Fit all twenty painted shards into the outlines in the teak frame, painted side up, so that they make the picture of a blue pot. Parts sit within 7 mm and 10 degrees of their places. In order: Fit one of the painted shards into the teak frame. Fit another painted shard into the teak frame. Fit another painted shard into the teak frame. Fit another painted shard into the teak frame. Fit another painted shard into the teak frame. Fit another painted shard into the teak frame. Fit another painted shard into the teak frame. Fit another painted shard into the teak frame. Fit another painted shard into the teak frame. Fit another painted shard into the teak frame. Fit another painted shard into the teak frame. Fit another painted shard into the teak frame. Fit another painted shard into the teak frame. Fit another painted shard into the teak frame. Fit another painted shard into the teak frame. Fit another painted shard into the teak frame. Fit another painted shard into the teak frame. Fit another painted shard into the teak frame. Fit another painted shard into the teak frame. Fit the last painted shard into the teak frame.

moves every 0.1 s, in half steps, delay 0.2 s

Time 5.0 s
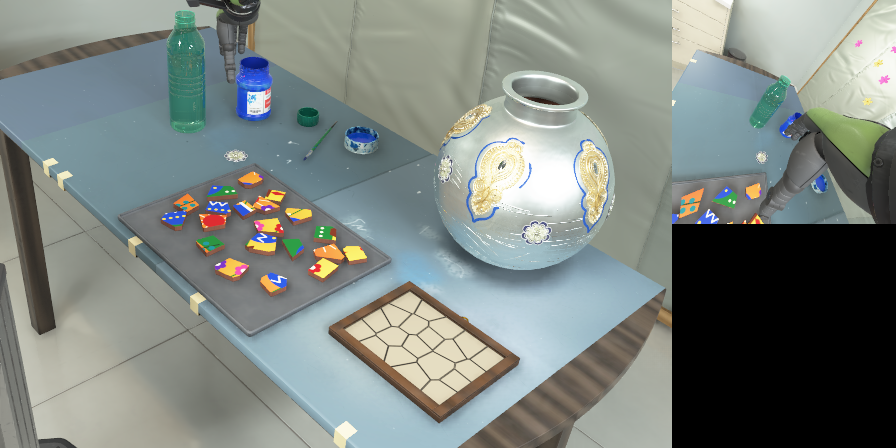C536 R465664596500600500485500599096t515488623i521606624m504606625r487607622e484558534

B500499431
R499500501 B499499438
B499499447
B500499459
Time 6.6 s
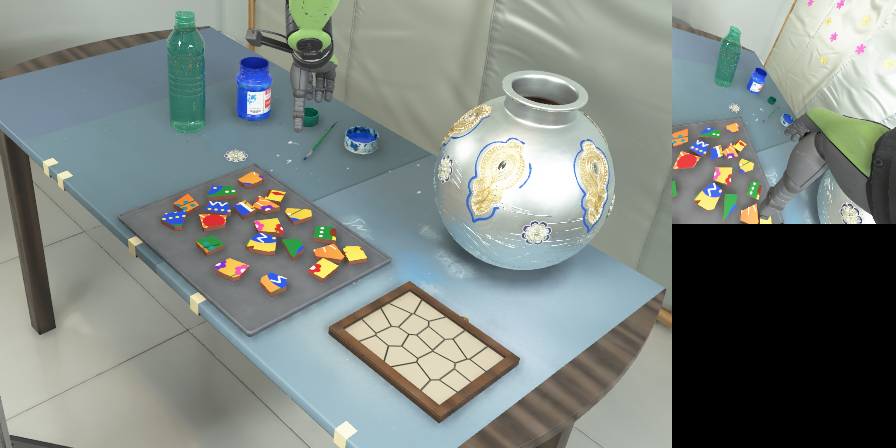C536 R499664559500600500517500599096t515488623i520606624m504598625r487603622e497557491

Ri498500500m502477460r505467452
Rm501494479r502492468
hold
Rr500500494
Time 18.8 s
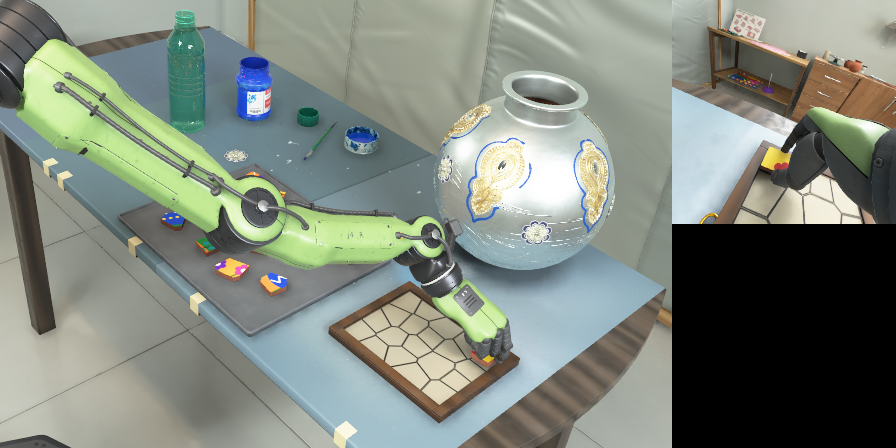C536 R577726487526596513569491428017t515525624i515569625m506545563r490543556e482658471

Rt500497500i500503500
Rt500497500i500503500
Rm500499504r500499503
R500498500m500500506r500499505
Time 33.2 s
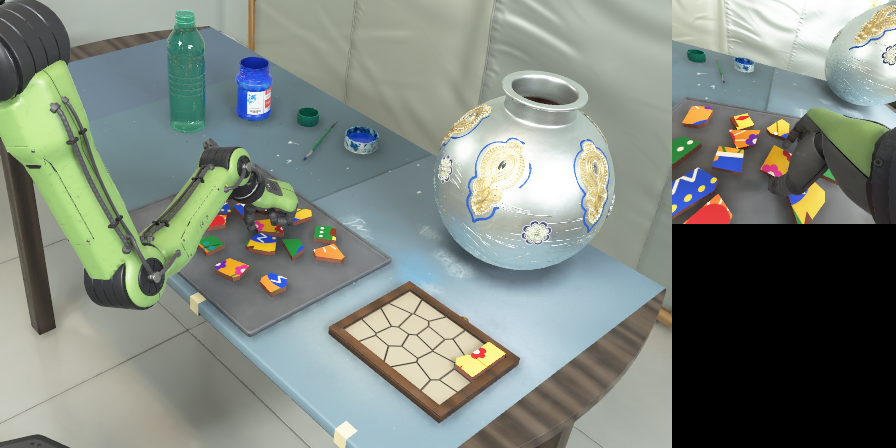C536 R485728565489596527591499541031t515515625i515579625m506544574r490540566e441688472

hold
Rt501507499i501492499m500500498r500500498
Rt501513498i501487498m500500497r500500497
Rm500500497
R500496500t500514497i501486497m500500497r500500497
R500490500m500500497r500500497
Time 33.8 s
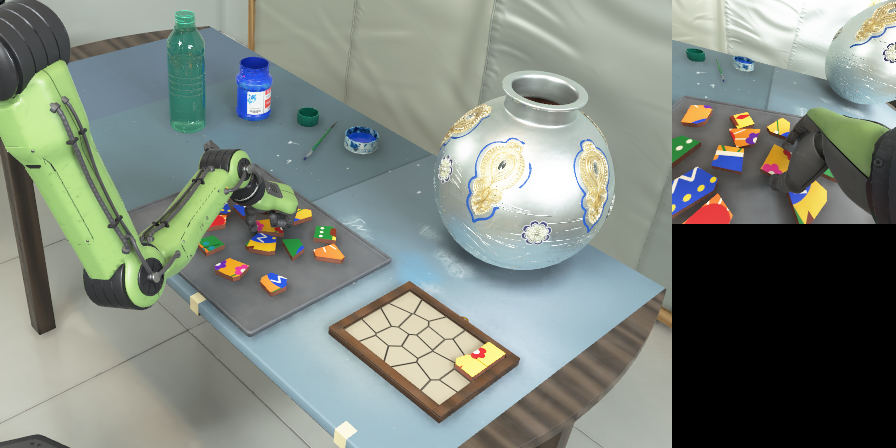C536 R484728565489596527591499540026t515518625i515575626m506544572r490540564e441688472

R500480500499500499500m500500497
R506472497499502499500t501514498m500500497r500500497
R535464470494510494500
R568458441489520492500m500500497r500501497
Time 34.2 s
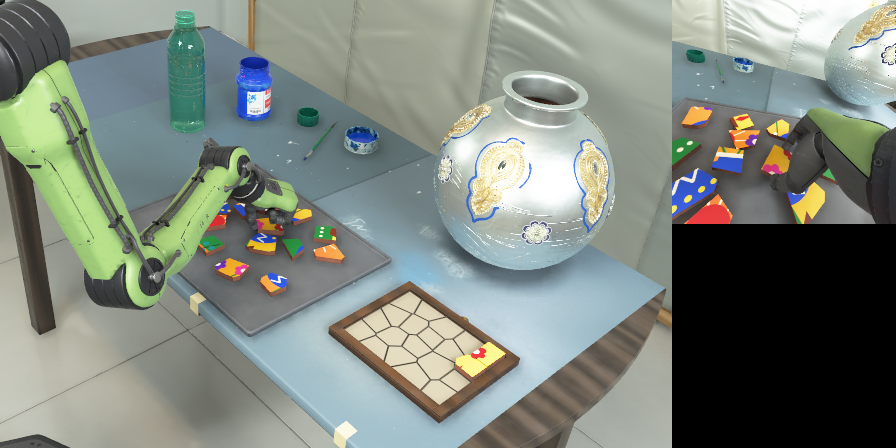C536 R485725565489596526592499540025t515519624i515574625m506544568r490540560e442687472

R586468425486526491500
R591480421486528491500m500500497
R592486419487530490500m500501498r500501499
R593488418487532490500
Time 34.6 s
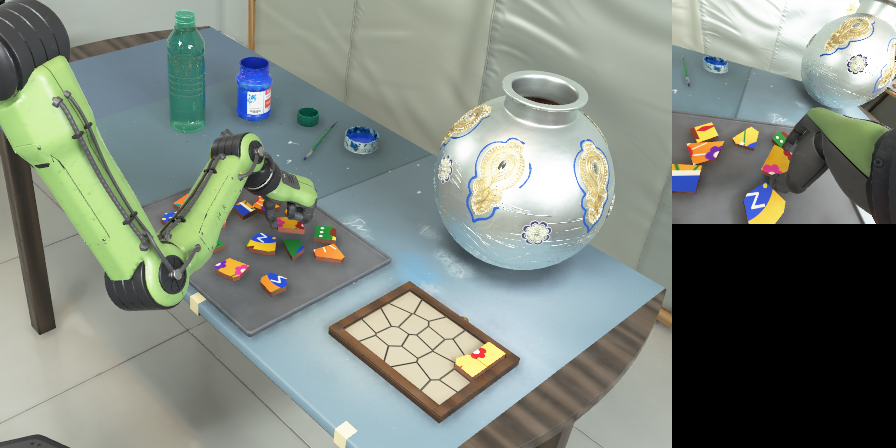C536 R497719554497598521596497529025t515519625i515574625m506544565r490541557e452683466

R595490417487534490500
R595492417490536490500r500501499
R593494418493536490500
R593494415494538489500
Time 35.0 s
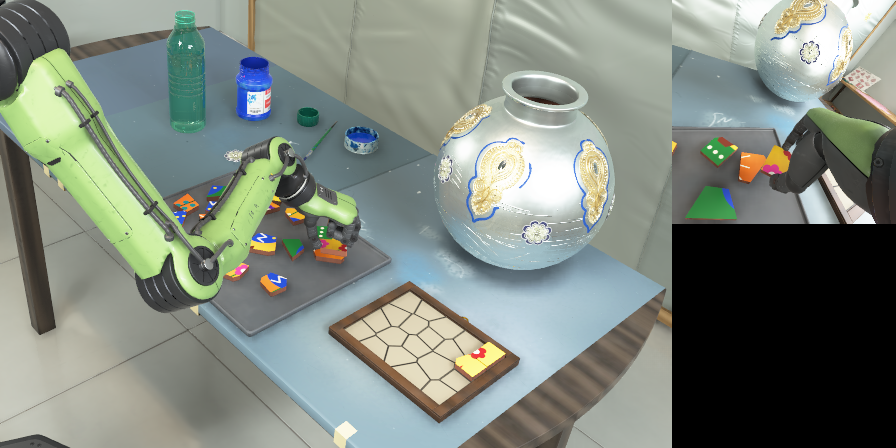C536 R517717537508599511599491506026t515519625i515574625m506545563r490542556e464674459

R593496415499540487500
R593498418503540489500
R593500418506540489500
R595500417510540487500
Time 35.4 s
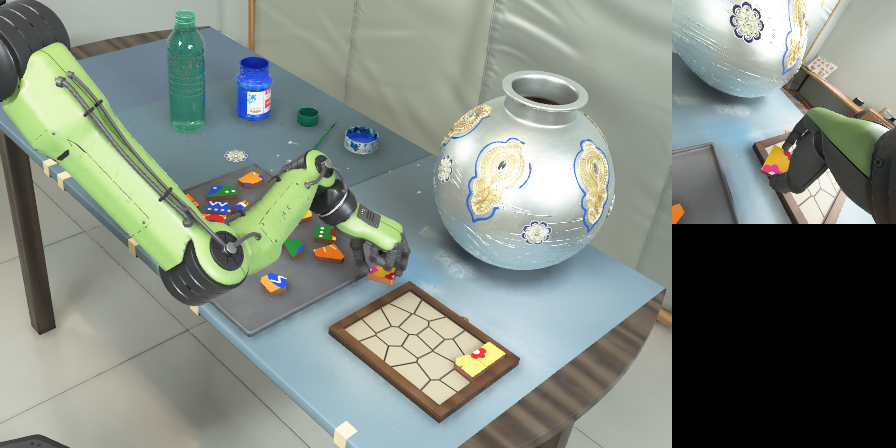C536 R540716517519598504595483475026t515519625i515574625m506545563r490543555e473665455

R593502415514540486500
R588504415517538486500
R571502429516532487500
R550500448511524492500
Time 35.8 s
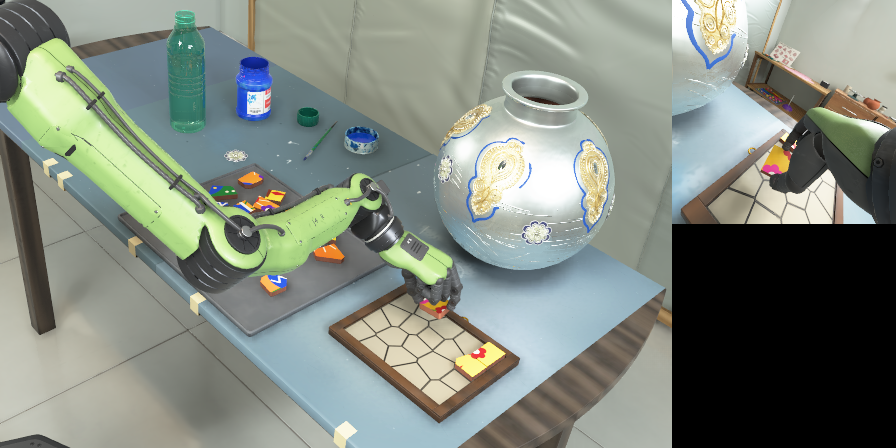C536 R559717502527596505584479450026t515519625i515574625m506545563r490543555e477661456

R523498472506512494500
R504498490503504497500
R499498499
hold
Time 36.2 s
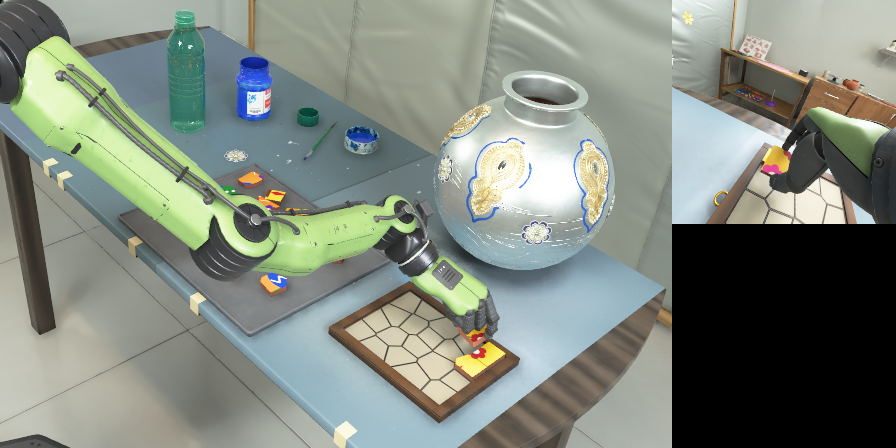C536 R571718491534594508572479434026t515519625i515574625m506545563r490543555e480658459

hold
hold
B500500507
B500500516
B500500519
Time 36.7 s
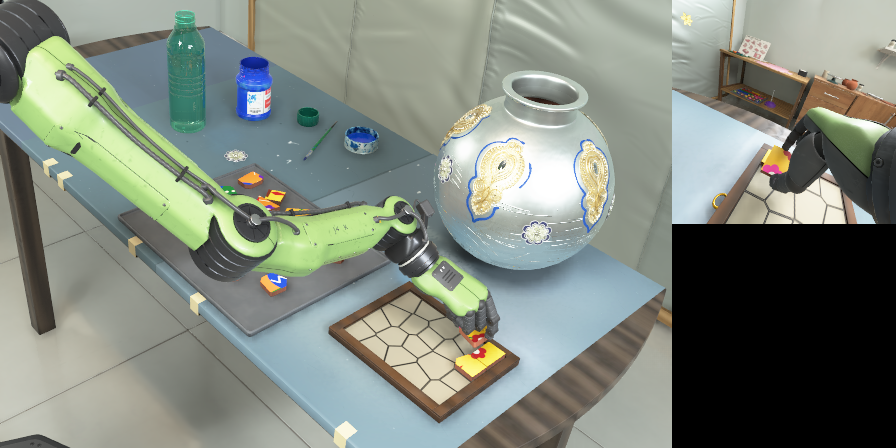C536 R571718491535593508572479434026t515519625i515574625m506545563r490543555e480658459

B500500511
hold
hold
hold
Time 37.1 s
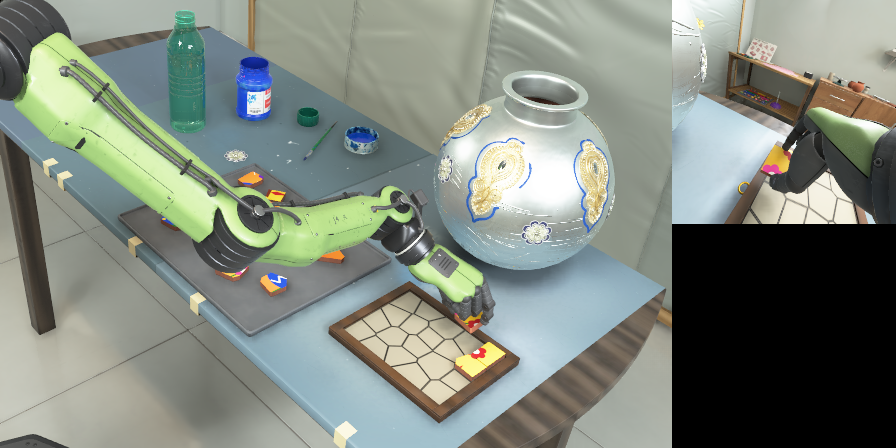C536 R570718500534593509575479437026t515519625i515574625m506545563r490543555e480658463

hold
hold
R499508487500504500500
R497518477501506501500
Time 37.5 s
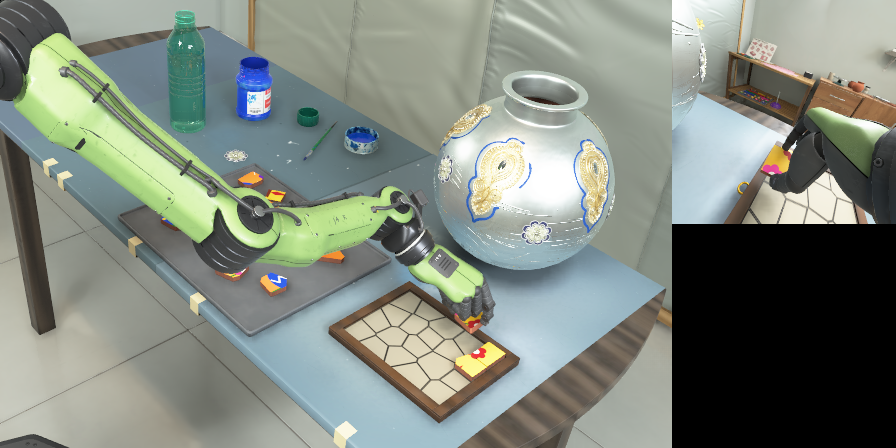C536 R570718499534593509575479437026t515519625i515574625m506545563r490543555e480658463

R499522482500504503500
R499518493500502503500
R500516500503500503500
R500514500
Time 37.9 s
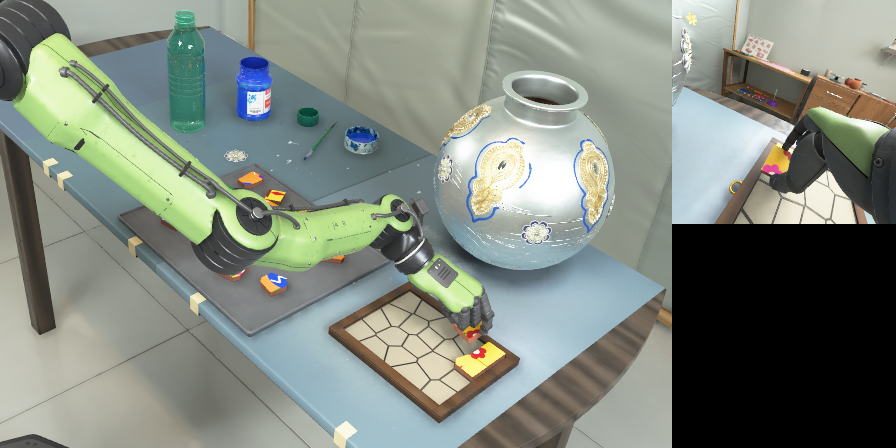C536 R570721496534594509573480435026t515519625i515574625m506545563r490543555e480659463

R500510500501500501500
R500508500
R501506499
R503504497500500500500t501511498i501490498
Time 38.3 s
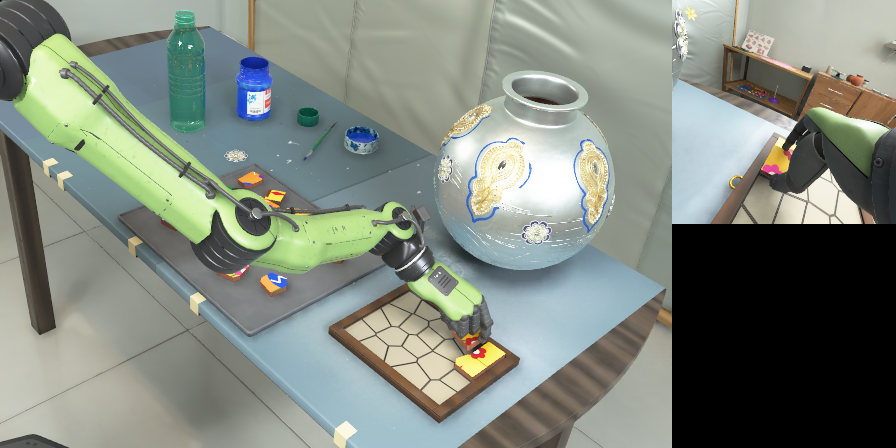C536 R570724496532594510573482434026t515519625i515574625m506545563r490543555e479660464

R504502499t500504500i500497500
Rt500499500i500501500
R500500500t500498500i500502500
Rt500497500i500503500
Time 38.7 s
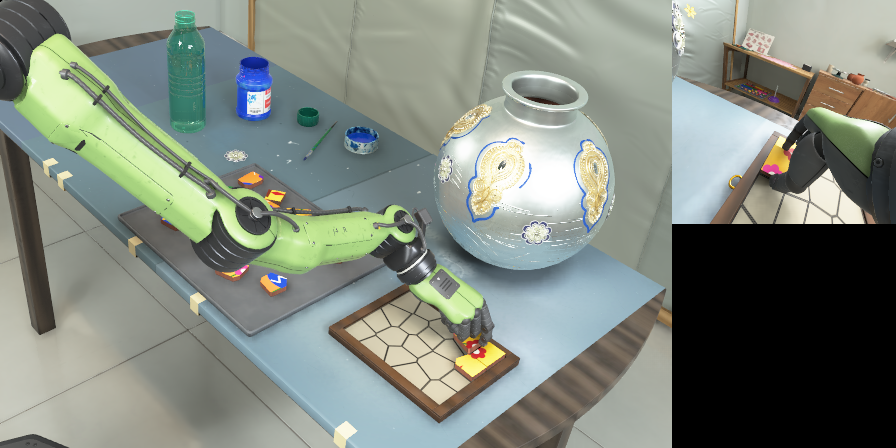C536 R570725495532594510573482434026t515518625i515575625m506545563r490543555e479660465

Rt500496500i500503500m500500502r500499502
Rm500499505r500499505
R500500500500500500500m500500506r500499505
Rt501500500m500500506r500499505
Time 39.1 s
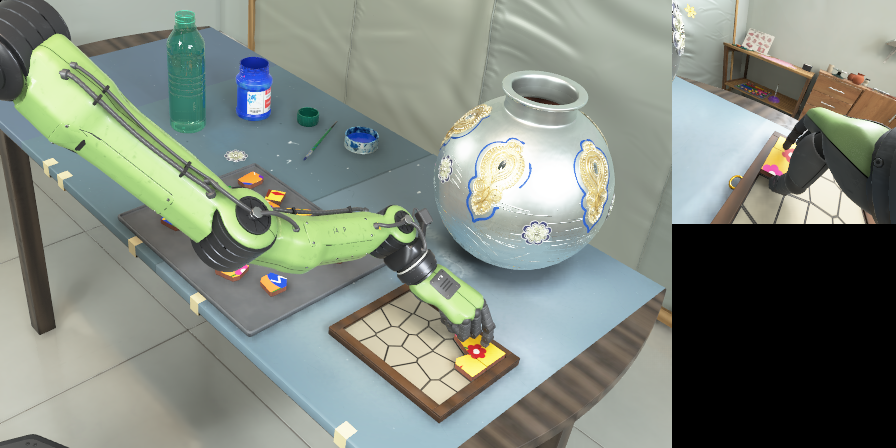C536 R570725495532594510573482434031t515515625i514578625m506545563r490543556e479660465

R499500501m500500506r500499505
R496498504m500499505r500499505
R494496503
R494494503
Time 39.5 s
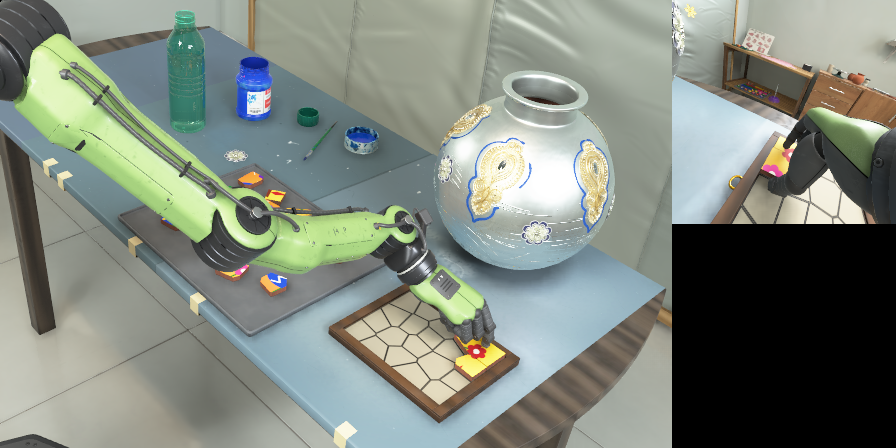C536 R570725495532594510573483434033t515514625i515579625m506544571r490541562e479660466

R496488504499500499500
R497480503497500497500
R483470523493494499500t500496500i501504500
R458464554489482503500
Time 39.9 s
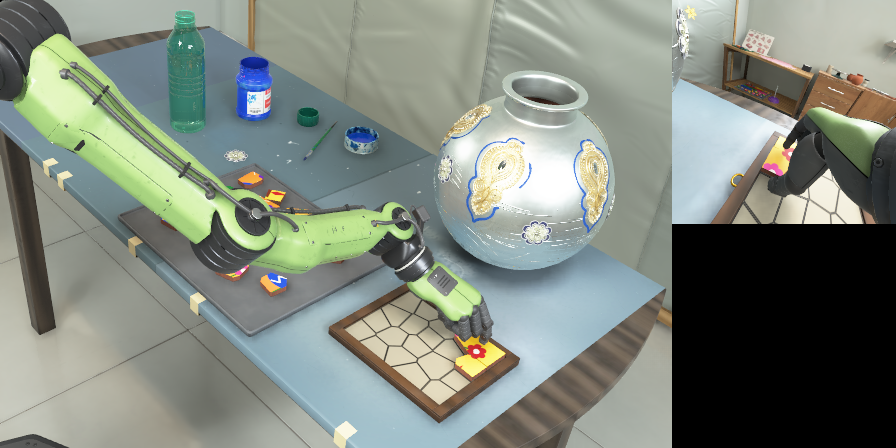C536 R569724496532594510573482434032t515514625i515579625m506543574r490540566e479660464

R436468581487470507500
R426480588489464508500
R422492589492464511500
R422498589494464511500
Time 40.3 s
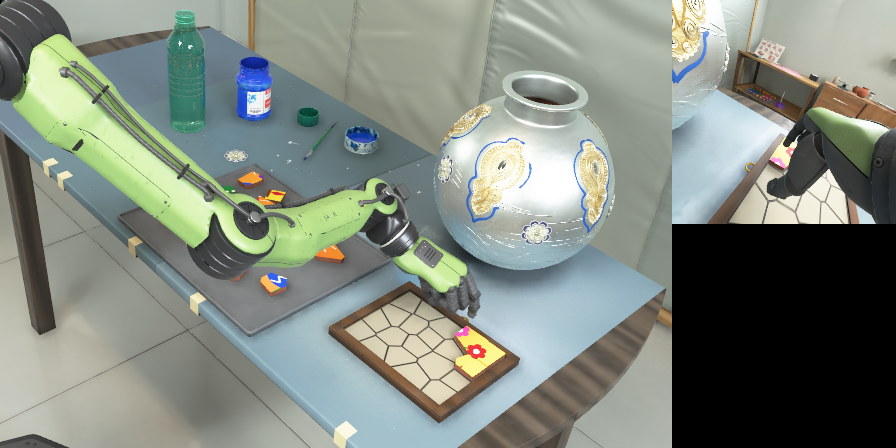C536 R561717506530595507581479445037t515511625i515582625m506543574r490540566e479660461

R424500590499464510500
R424502590501466510500
R424502590504466510500
R422504589506466508500
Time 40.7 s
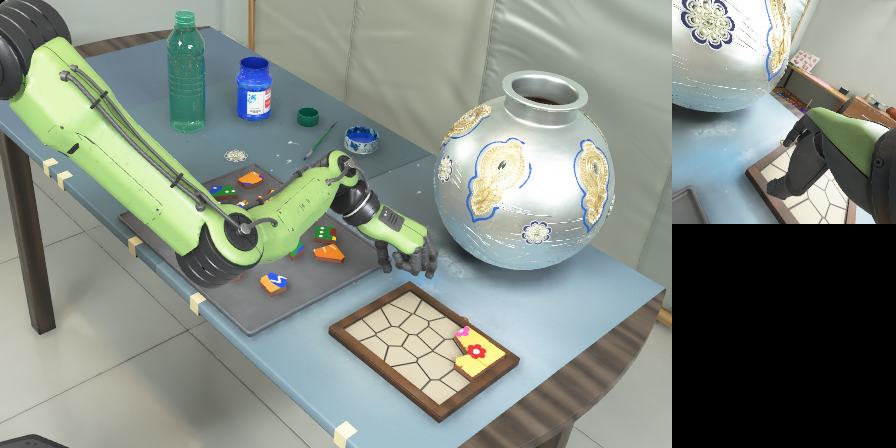C536 R544716524521597509594483470038t515510625i515583625m506543574r490540566e475665462

R422508589508466508500
R424510590511468508500
R424510590511468508500
R422512589511470508500
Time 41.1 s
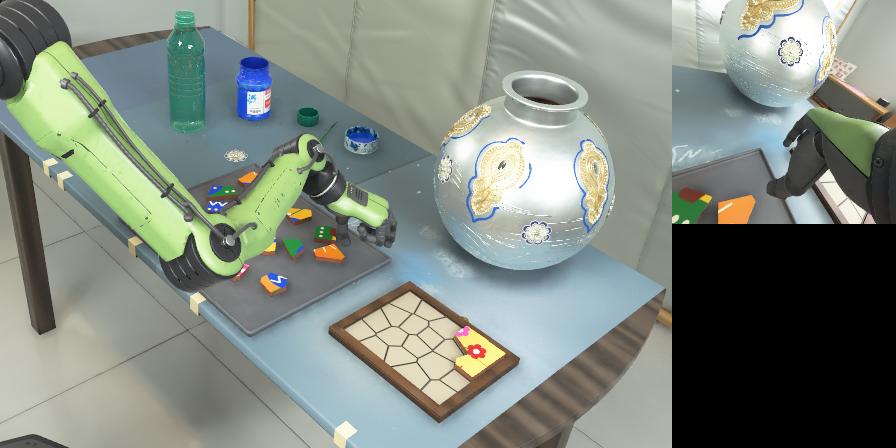C536 R527716543511598517599490493038t515510625i515583625m506543574r490540566e468672467

R422512589513472507500
R424514588513472507500
R432514579511476506500
R445512561510482504500
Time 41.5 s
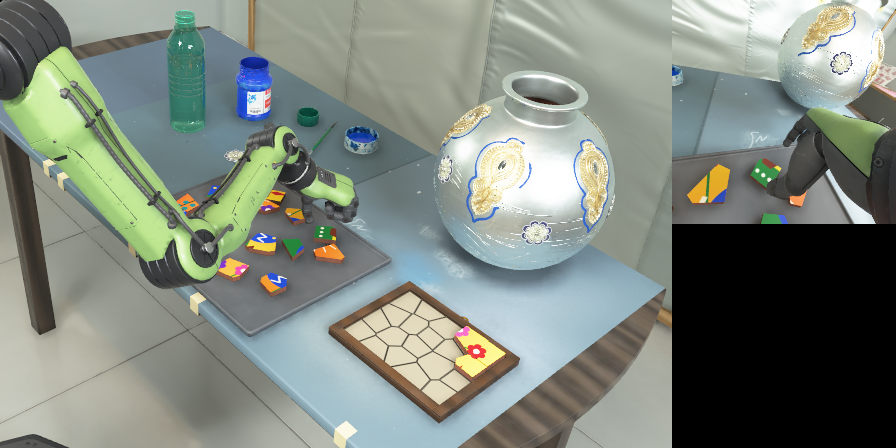C536 R511718562501596526599495515038t515510625i515583625m506543574r490540566e459679476

R465506538507488501500
R483502517
hold
hold
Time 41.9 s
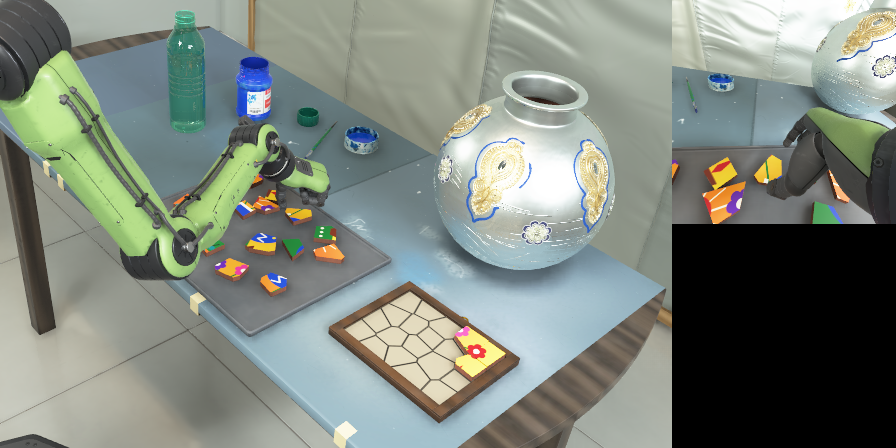C536 R499720575494594532596497529038t515510625i515583625m506543574r490540566e451683483

hold
hold
R500502500
hold
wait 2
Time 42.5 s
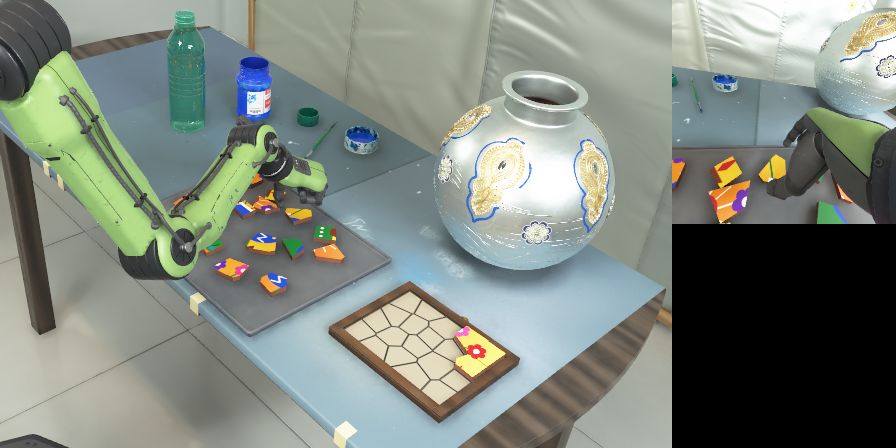C536 R498721576493594533596497529038t515510625i515583625m506543574r490540566e451683483

R501520501500500503500
R503540503501502504500t500501500i500499500
R503538503t500505500i500495500
R501524501t500504500i500497500
R500512500500500500500t500511500i500489500
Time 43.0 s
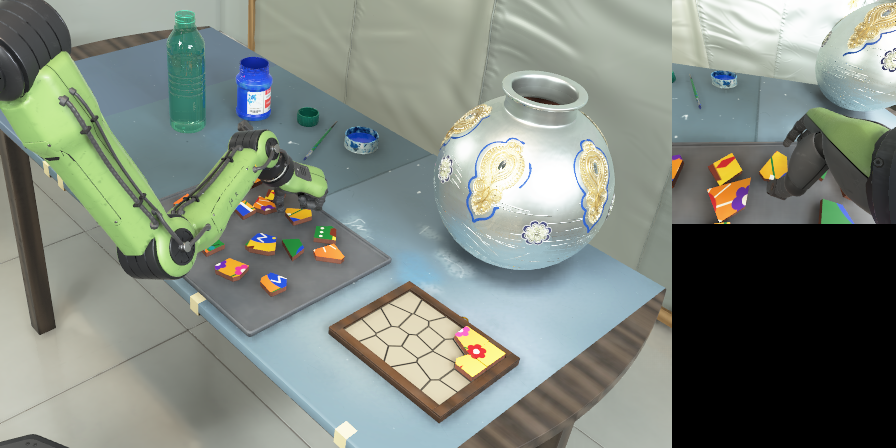C536 R498725576492594533596498529037t515510625i515583625m506543574r490540566e450684484

Rt500502500i500497500
Rt500507499i500492499m500500498r500500498
Rt501510498i501489498m500500497r500500497
R500500500t501512498m500500497
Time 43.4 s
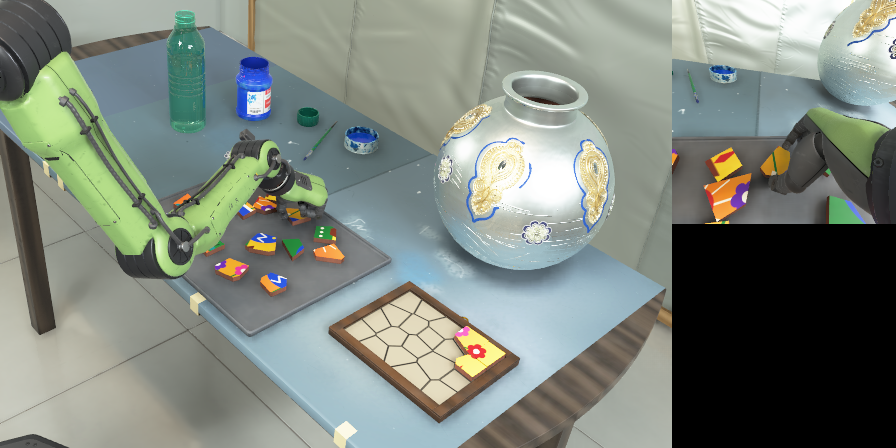C536 R499728576491594533596499528027t515517625i515576626m506543574r490540566e450684484

Rt500513498i501487498m500500497r500500497
Rm500500497r500500497
R500496500i501487498m500500497
R499490501t501513498m500500497r500500497
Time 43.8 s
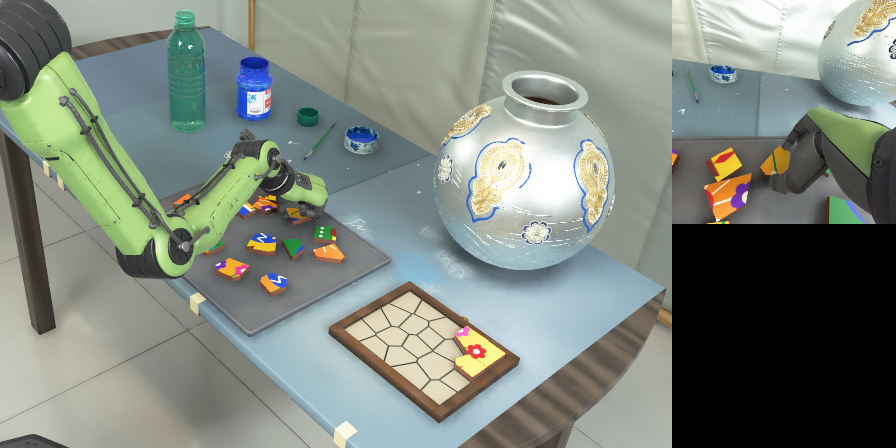C536 R499728576491594533596499528025t515518624i515574625m506544571r490540563e450684484

R499480501499500499500
R503472494499502499500m500500497r500501497
R527464465497512497500
R550462431492524497500m500500497
